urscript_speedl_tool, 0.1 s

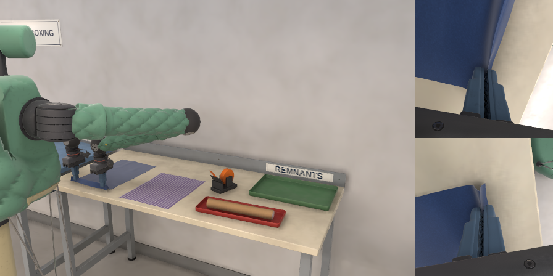R -529 772 1798, 0 100 0, -50 0 -87, 3. L -699 770 1893, 0 100 -1, -50 0 -87, 3. Base. Camera 799, 0 28 96, 100 1 0

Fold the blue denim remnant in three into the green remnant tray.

speedl(in_tool([0.001, -0.034, -0.080, 0.00, 0.00, 0.00]), a=5) # right
rq_move(243) # right
speedl(in_tool([0.001, -0.034, -0.076, 0.00, 0.00, 0.00]), a=5) # left
rq_move(242) # left
set_base([0.000, 0.000, 0.00])
